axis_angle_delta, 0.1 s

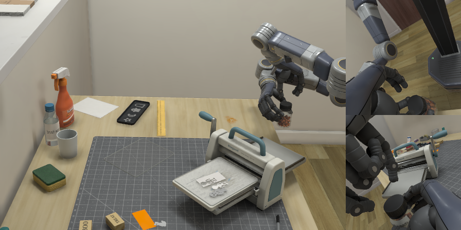R 501 -31 125, -66 59 -46, 64 77 6, 39, tips 15 20 124, 21 73 125, 4 74 125, -13 71 122, -27 70 110. L 499 -31 202, 0 0 -100, 87 49 0, 43, tips 16 -20 124, 24 -78 125, 6 -78 125, -10 -40 65, -21 -39 59. Camera 706 1445 845, 11 -88 -46, -99 -14 3

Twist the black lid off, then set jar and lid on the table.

right position: 0.0 0.0 0.0; rotation: -0.47 -0.88 0.00 1.4; gripper: 2.4; thumb: 0.1 4.0 -1.5; index: -0.1 -2.2 -0.6; middle: 0.1 -1.4 -0.4; ring: 0.1 -0.6 -0.1; little: 0.0 0.0 0.0
left position: 0.0 0.0 -0.9; rotation: 0.00 0.01 1.00 9.0; gripper: 5.4; thumb: 0.0 0.8 0.1; index: 0.0 -0.3 0.0; middle: 0.0 -0.4 0.0; ring: 0.0 0.0 0.1; little: 0.0 0.0 0.1
